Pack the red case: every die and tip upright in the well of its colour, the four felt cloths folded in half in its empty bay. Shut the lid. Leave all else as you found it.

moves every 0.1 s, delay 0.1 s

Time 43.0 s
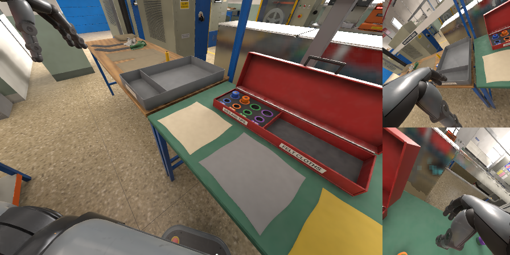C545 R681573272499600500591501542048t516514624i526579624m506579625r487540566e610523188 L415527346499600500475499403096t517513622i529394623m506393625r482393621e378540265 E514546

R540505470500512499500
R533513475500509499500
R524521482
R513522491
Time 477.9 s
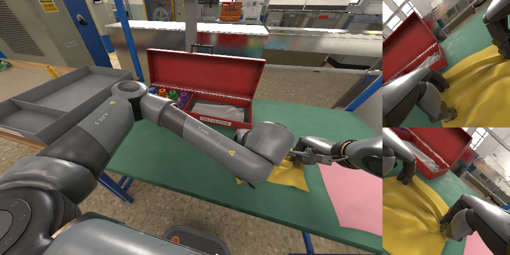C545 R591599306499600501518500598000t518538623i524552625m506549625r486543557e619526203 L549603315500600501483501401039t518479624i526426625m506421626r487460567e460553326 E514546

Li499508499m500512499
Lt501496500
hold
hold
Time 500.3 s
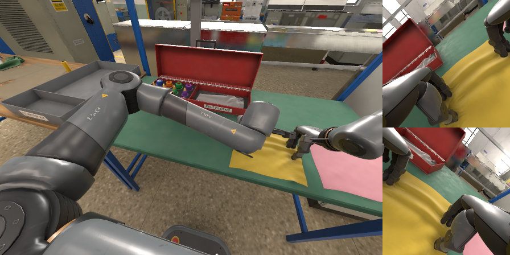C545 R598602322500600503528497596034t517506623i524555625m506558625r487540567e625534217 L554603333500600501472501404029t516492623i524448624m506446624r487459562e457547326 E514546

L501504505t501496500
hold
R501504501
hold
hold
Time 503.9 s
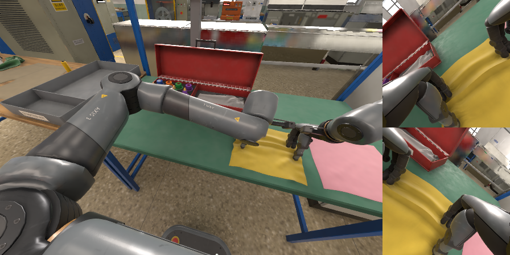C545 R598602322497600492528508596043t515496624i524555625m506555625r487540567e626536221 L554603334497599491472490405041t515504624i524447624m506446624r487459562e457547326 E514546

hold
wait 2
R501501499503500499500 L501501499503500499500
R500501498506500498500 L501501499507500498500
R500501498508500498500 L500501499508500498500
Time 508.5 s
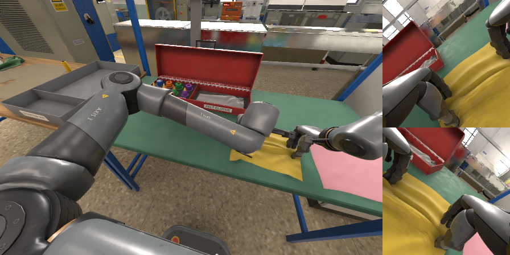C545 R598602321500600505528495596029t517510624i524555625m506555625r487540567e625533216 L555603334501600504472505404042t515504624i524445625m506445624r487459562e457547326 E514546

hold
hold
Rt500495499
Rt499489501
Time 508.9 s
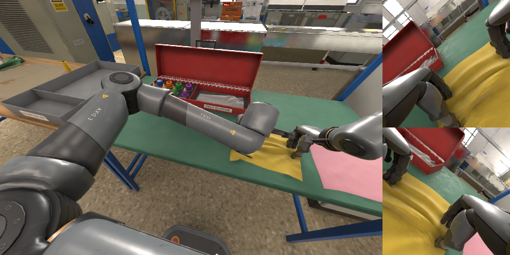C545 R598602322500600505528495596029t517509624i524555625m506555625r487540567e625533216 L555603334501600504472504404044t514506624i524445625m506445624r487459562e457547326 E514546

R501503502
Rt498488500
Rt498487498
hold
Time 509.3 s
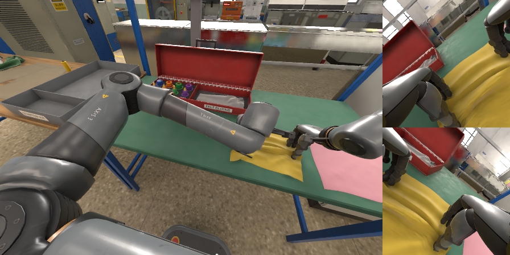C545 R598601322500600506529494596036t516503626i524555625m506555625r487540567e625533216 L555603334501600504472504404045t515507624i524445625m506445624r487459562e457547326 E514546

hold
hold
hold
Rt501502499
Rt502512500
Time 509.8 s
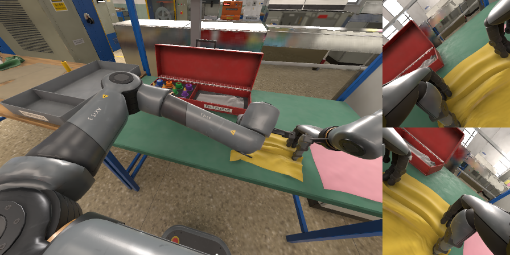C545 R598601322500600506529494596039t515500625i524555625m506555625r487540567e625533216 L555603334501600504472504404045t514507624i524445625m506445624r487459562e457547326 E514546

Rt504528501
Rt505535499
Rt505535498
Rt506535495
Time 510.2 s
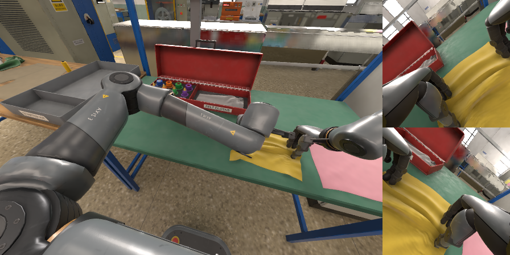C545 R598601322500600505528495596019t518520626i524555625m506555625r487540567e625533217 L555603334501600505472505404045t514506624i524445625m506445624r487459562e457547326 E514546

L500502501
R500504503t503518496
hold
R500502502
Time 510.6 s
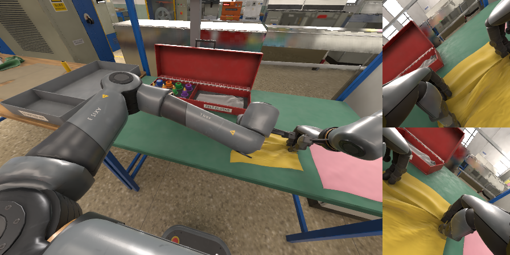C545 R598602322501600506528494596001t521538623i524556625m506555625r487540567e625533216 L555603334501600504472504404046t515507623i524445625m506445624r487459562e457547326 E514546

R501502501
hold
hold
L500502501499500500500
L501502501496500501500
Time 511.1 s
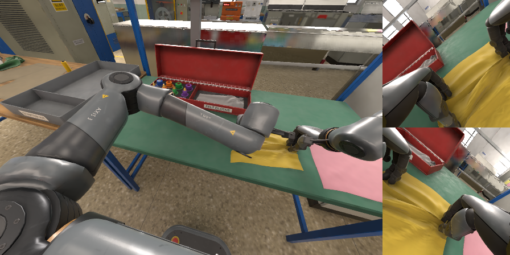C545 R598602322501600506528494596001t521538623i524556625m506556625r487540567e625533216 L555603334501600503472503404046t515508623i524445625m506445624r487459562e457547326 E514546

L500502501493500502500
L500502501492500502500
L500503499493500502500
L500503496
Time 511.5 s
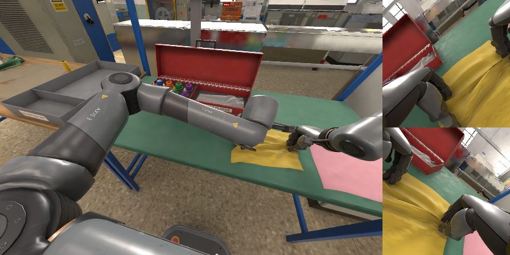C545 R598602322501600506528494596001t521538623i524556625m506556625r487540567e625533216 L555603334498600494472494404048t514509623i524444625m506445624r487459562e457548326 E514546

L499504493498501501500
L499504491
L499504490
L499504489
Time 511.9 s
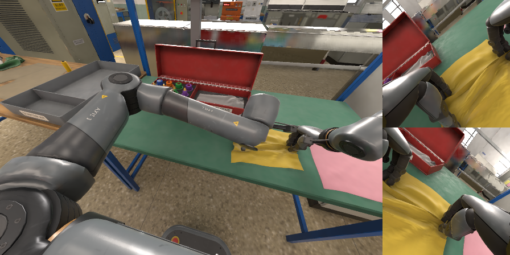C545 R598602322501600506528494596001t521538623i524556625m506556625r487540567e625533216 L554603331498600493472493404049t514509623i525441626m506445624r487459562e457548326 E514546

L499503489
L499503489
L500503489
L500503489
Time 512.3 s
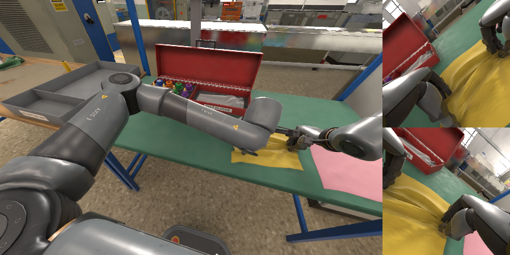C545 R598602322501600506528494596001t521538623i524556625m506556625r487540567e625533216 L554603327498600493472493404049t514509623i524442626m506445624r487459562e457548326 E514546

L499503489
L499503490
L499502491
L499503492
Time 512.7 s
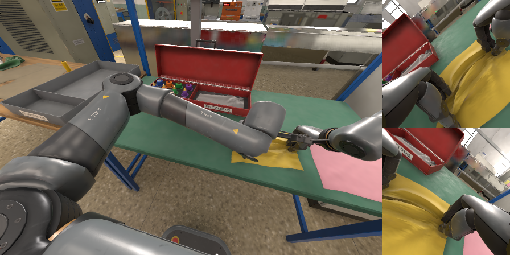C545 R598602322501600506528494596001t521538623i524556625m506556625r487540567e625533216 L553603323498600493472492404049t514509623i524442625m506445624r487459562e457548326 E514546

R500500500 L501500503500500500500
hold
hold
R500500501
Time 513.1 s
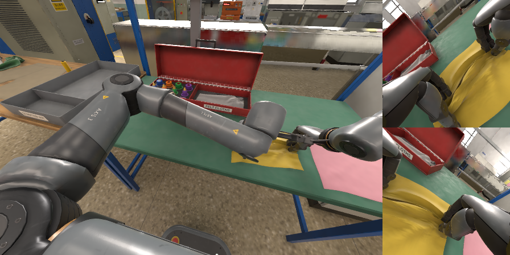C545 R598602321501600506528494596001t521539623i524557625m506556625r487540567e625533216 L553603324498600493472492404048t514509623i524445625m506445624r487459562e457548326 E514546

hold
L500500500
hold
L500496500501500500500
L500492499502500499500
L500488499502500499500
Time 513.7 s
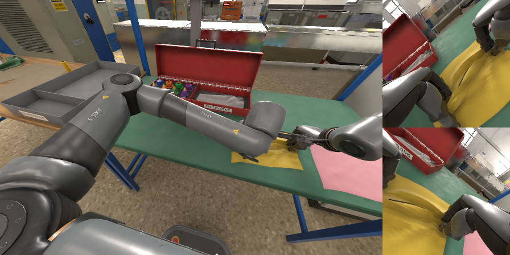C545 R598602321501600506528494596001t521539623i524557625m506556625r487540567e625533216 L553602324498600494472493404048t514509623i524445625m506445624r487459562e457548326 E514546

L499487500502500500500
L500491500
hold
L500500500
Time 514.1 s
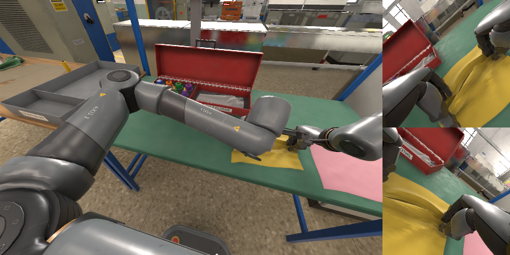C545 R598602322501600506528494596001t521539623i524557625m506556625r487540567e625533216 L553597324498600496472496404048t514509623i524445625m506445624r487459562e457546326 E514546

hold
Lt503495501i501494500m500494500r500500504
L500495502501500499500t503489501
L501489505502500499500t502486500r500500504
L502489510503500499500t501489500
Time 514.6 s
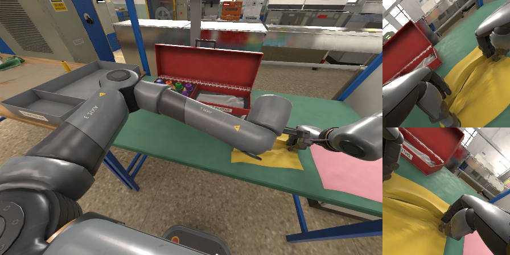C545 R598602322501600506528494596001t521539623i524557625m506556625r487540567e625533216 L553595325499600497471497404043t517499624i525440625m506440624r487460566e457545326 E514546

L503492514t500490500
L503496517502500499500t500488500
L503499518502500499500t500485500
L503503518t500484500e499498500
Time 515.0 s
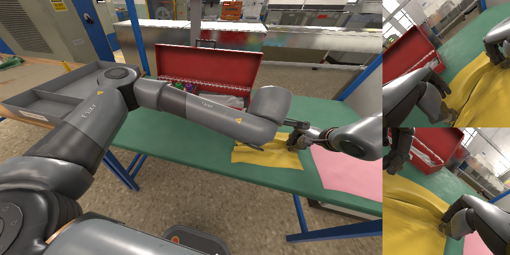C545 R598602322501600506528494596001t521539623i524557625m506556625r487540567e625533216 L555593332500600501472501404027t517483624i525439625m506439624r487460567e457545326 E514546

L504505517501500500500t500485500
L504507515t500492500
L503510511t501491498i500505499m500504499r500500499
L502511508t500498500i500499500m500499500r500501500
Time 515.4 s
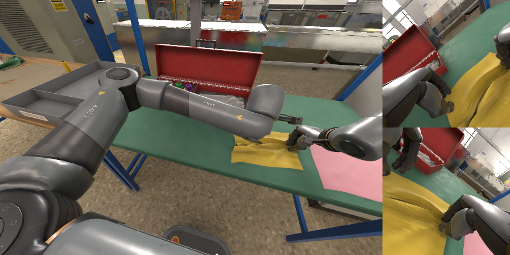C545 R598602322501600506528494596001t521539623i524557625m506556625r487540567e625533216 L556596338500600501472501404015t517471624i525440624m506440624r487460567e457545326 E514546

L501511505t500496499i500501499m500501499r500500499
L500511502t500489497i500504498m500504498r500500498
L500510500t499500500i500499500m500499500r500499500
L500507500t500495499i500501500m500502500r500500499
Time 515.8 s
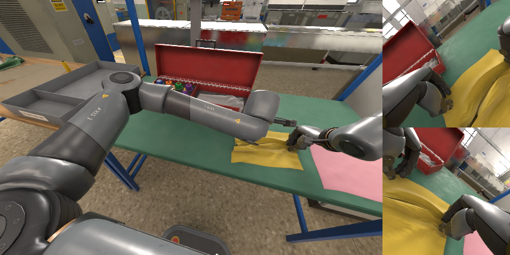C545 R598602322501600506528494596001t521539623i524557625m506556625r487540567e625533216 L557601339500600501472501404004t517463622i524443623m506443623r487460565e458548326 E514546

L500505500t501492498i500503500m500503499r500500497
Lt501488497i500506499m500505498r500500497
Lt500505502i500497501m500496501r500500502
hold
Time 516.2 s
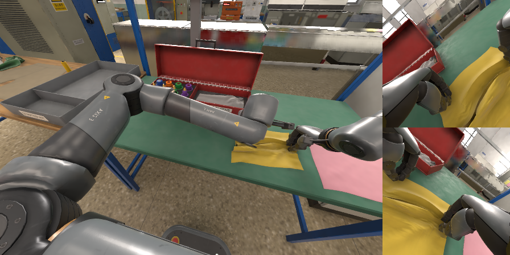C545 R598602322501600506528494596001t521539623i524557625m506556625r487540567e625533216 L557602339500600501472501404002t517461622i524443624m506443623r487460565e458548326 E514546

hold
Rt494492501i500504499m500506500 Lm500498501
Rt493487500i501508498m500510499 Li500499500
R500500500t493486500i501509498m500510499
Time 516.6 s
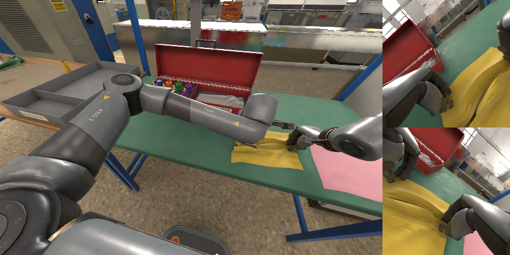C545 R598602322501600506528494596013t517533623i525562624m506563624r487540567e625533216 L557602339500600501472501404011t517467624i525439624m506439625r487460567e458548326 E514546

R501499500t496488500i500505500m500504500
R501497500499500500500t498491500i500501501 L500500500
R500495500t500499500i500503501m500501500
R499492501499500501500t503513498i500499500m500497499r500500498
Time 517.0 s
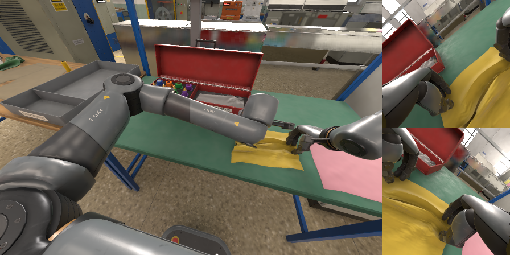C545 R598600322500600505528495596024t514525623i525566625m506565624r487540567e625533216 L557602339500600501472501404012t517467624i525439624m506439625r487460567e457548326 E514546

R500489501498500501500t504522495i500495498m500494497r500500497
R501486503497500500500t502501501i500498500m500499501r500500501
R502485506t501499501i500498500m500499501r500500501
R502488510498500501500t501503499i500496499m500497499r500500499
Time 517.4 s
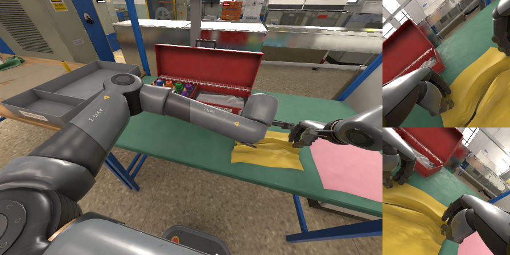C545 R598595323500600502528498596013t517534623i525564624m506563624r487540566e625533217 L557602339500600501472501404012t517467624i525439624m506439625r487460567e458548326 E514546

R504491513497500501500t500495501i500501500m500501500r500500501
R504496516497500501500i500502501r500500501
R504500518497500501500t499492502
R504505517497500501500m500502501
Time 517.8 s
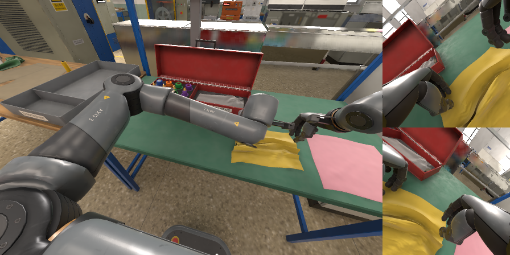C545 R600593330498600497528504596017t517530623i525564625m506563624r487540567e626537224 L557602339500600501472501404012t517467624i525439624m506439625r487460567e458548326 E514546

R504509515497500500500
R503512512498500500500
R502513508498500501500
R502512505
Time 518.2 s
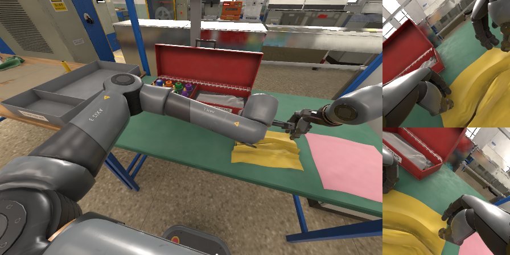C545 R601598334496600493528508596018t517529623i525564625m506564625r487540567e627541231 L557602339500600501472501404012t517467624i525439624m506439625r487460567e458548326 E514546

R501511502
R500508500
R499504500
hold
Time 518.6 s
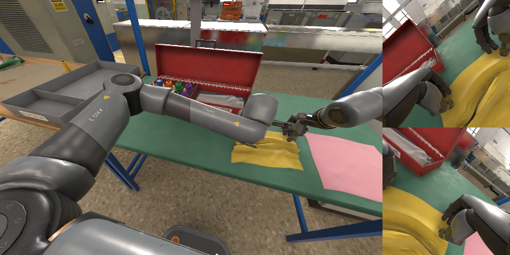C545 R602601335496600493528508596018t517529623i525564625m506564625r487540567e627542232 L557602339500600501472501404012t517467624i525439624m506439625r487460567e458548326 E514546

R500500500
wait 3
R500501500 L500501500
R500502500 L500502500
R500503500 L500503500
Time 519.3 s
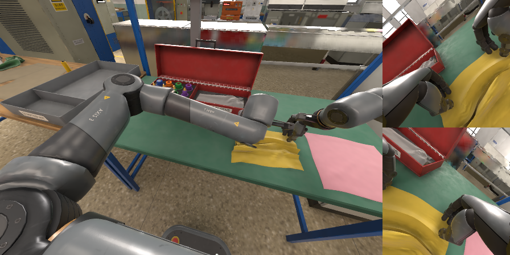C545 R602602335496600494528507596018t517529623i525564625m506564624r487540567e627542232 L557603339500600501472501404012t517467624i525439624m506439625r487460567e458549326 E514546

R500504499 L500503500
L500503500
L500504500
hold
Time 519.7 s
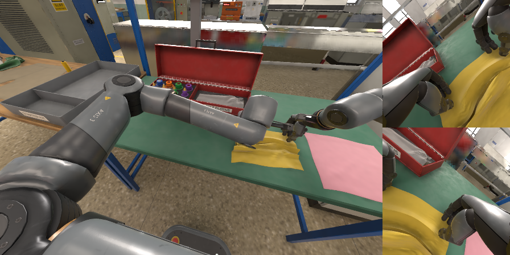C545 R602602335497600494528507596018t517529623i525564625m506564624r487540567e627542232 L557603339501600502472502404012t517467624i525439624m506439625r487460567e458549326 E514546

hold
L500504501t500501500
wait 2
R500503500
R500504502 L500504502
R501504504 L501503504t499500500
R502503507 L502503507
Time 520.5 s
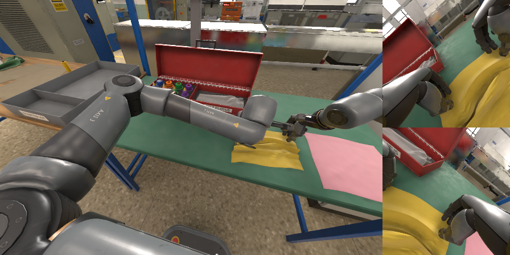C545 R602602336497600494528507596017t517529623i525562624m506563624r487540567e627543233 L557603340501600501472501404013t517469624i525439624m506439624r487460567e458549326 E514546

R503503510m500502501 L502503510
R504504514i500504501 L503504512
R504504516i500505501 L504503514t501495499
R504504517i501506501m500504501 L504503515t501493499
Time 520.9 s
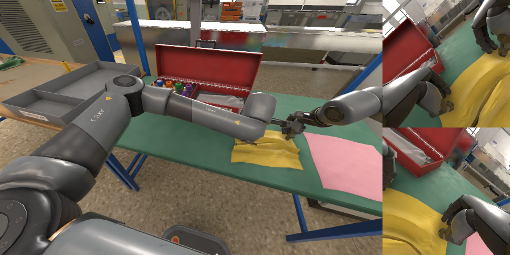C545 R603602340496600494528507596015t517529623i525560624m506562624r487540567e627545237 L558603343500600501471501404017t515473624i525439624m506439624r487460567e459549326 E514546

R505504517i501507502m500505502 L504503516t502492499
R505504517i501508502 L504503515t502492499
R505504517m500506502 L504503515t502492499
R505505517i501509502m500506502 L504503515
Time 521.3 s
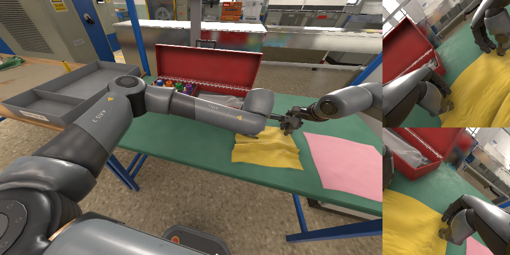C545 R605602347496600494528507596016t517529623i525561624m506562624r487540567e626547243 L560603349500600501471501404012t517468624i525439624m506439624r487460567e460550326 E514546

R504505516 L504503514
R504505515i501510502 L504503513t501495499
R504505513m500506503 L504504512
R504505511i501510502 L503504509
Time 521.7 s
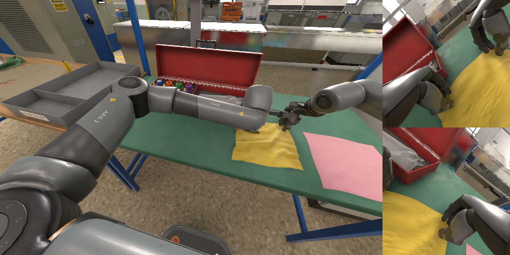C545 R606602352496600494528507596017t517529623i525563624m506563624r487540567e625549247 L561603354500600501471501404011t517467624i525439624m506439624r487460567e462550326 E514546

R503505508 L502503507t501496498
R502505506
Ri501508502m500506502 L501504504
Lt499502500
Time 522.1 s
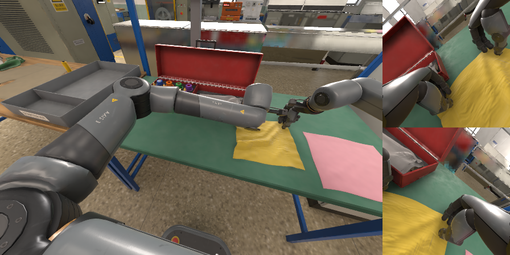C545 R607602354496600494528507596019t517529623i525565625m506564625r487540567e625550249 L562604355500600502472502404006t518463622i525440624m506440624r487460567e462551326 E514546

Lt499504501i500498501
Ri501507502m500506502 Lm500498501
Lt499503501
Li500497501
R501504502m500505502 L501500502m500498501
R501501502m500504502 L501498501i500496501
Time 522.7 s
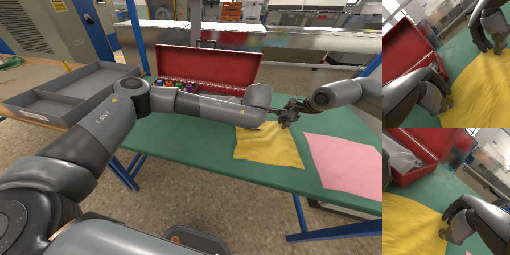C545 R607601354496600494528507596019t517529623i525565625m506565625r487540567e625550249 L562603356500600502472502404011t517467623i525440625m506439624r487460567e462550326 E514546

R501497501 L501494501m500498501
R501493500i500505501m500503501 L500490500i500500499m500500499
R500493500i500501500m500501500 L499492500i500501499m500501499
Ri500495498m500497498
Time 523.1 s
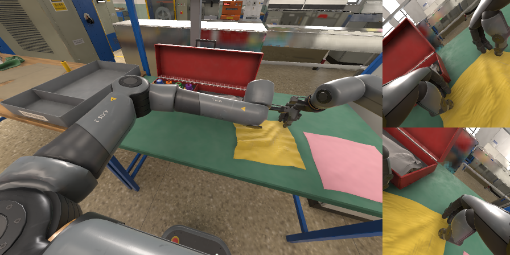C545 R607599354496600493528507596024t517529623i526571627m506569627r487540567e624549248 L562600355500600501472501404013t517468624i525438624m506439624r487460567e462549325 E514546

Ri499494498m500496498 L500500500i500501500
Ri500495499
hold
Rm500499500
R499499499t500494500i501506500m500506500 L499499499
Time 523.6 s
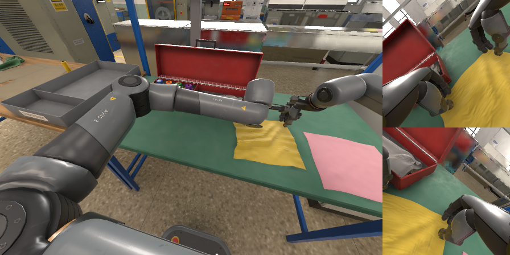C545 R607599354496600493528507596019t517529623i525565625m506565625r487540567e624549248 L562600355500600501472501404012t517468624i525439624m506439624r487460567e462549325 E514546

R499498497501499499500t500489500i501510500m500510500 L499497496
R498497494502499499500t500490500 L498494492500499500500
R497495490502498499500 L497490488500498500500
R496494486503498499500m500502500 L495489483500497500500
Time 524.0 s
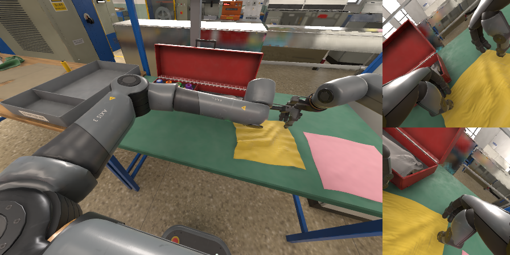C545 R606598352497600495527505596038t517520624i526574625m506574625r487540567e625548245 L561599353500600501473501404012t517468624i525439624m506439624r487460567e461548325 E514546

R495495483504497499500 L494491477500497500500
R494496482504497500500 L492494474500497500500e497494500
R494498482504497500500 L492497473500497500500
R494500482505496499500 L492500472499497500500
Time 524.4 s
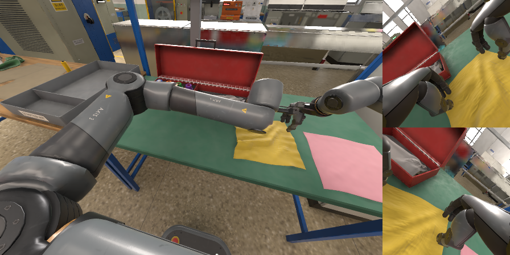C545 R604596346499600501523500597040t517518623i526575625m506575625r487540567e627544236 L558595343501600502477502403012t517468624i525439624m506439624r487460567e459546325 E514546

R493501480505496499500 L492501472499497501500
R493501480504496499500 L492500472500497501500
R493501480504496500500 L492500472500497500500
R494502481505496500500 L492503473500497500500e501500500
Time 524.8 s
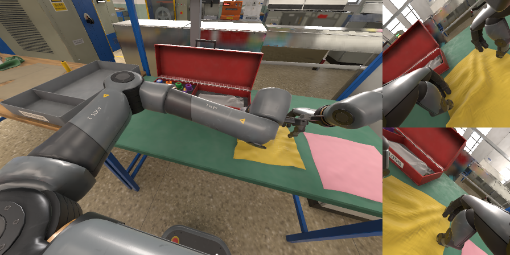C545 R601597337500600509517491598040t517518623i526575625m506575625r487540567e627540226 L554595330501600502482502402012t517468624i525439624m506439624r487460567e459547326 E514546

R495503483505497499500 L492506474500496501500e503500500
R495505485503497499500 L494510477499496501500e505504500
R496508487502498500500 L496514483499497500500e504508500
R497508491501499500500 L497515489500498500500e503507500
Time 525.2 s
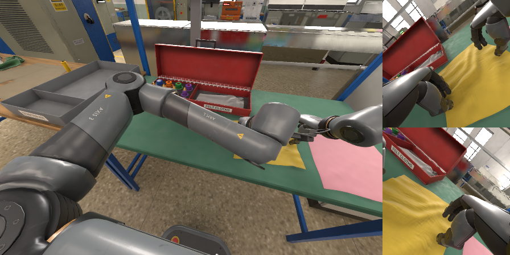C545 R599599330501599515512485598040t517518623i526575625m506575625r487540567e626536219 L551600320501600501487501401012t517468624i525439624m506439624r487460567e460549325 E514546

R498508494501499500500 L498513494e502504500
R499505496 L499508497e501504500
L499504498500499500500e500502501
R499502499 L500502499
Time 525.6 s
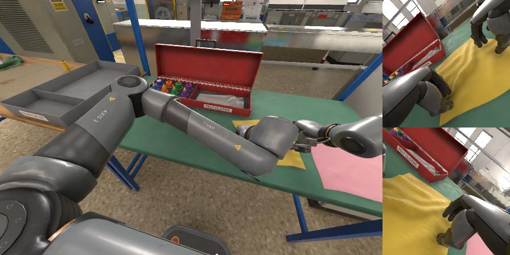C545 R598601328501599516512484598039t517519623i526575625m506575625r487540567e625535217 L551603319501600501489502401012t517468624i525439624m506439624r487460567e461550325 E514546

L500501500
hold
L500501500t501500500
Rt501498501 Lm500500501
Rt501497501
L500502500
hold
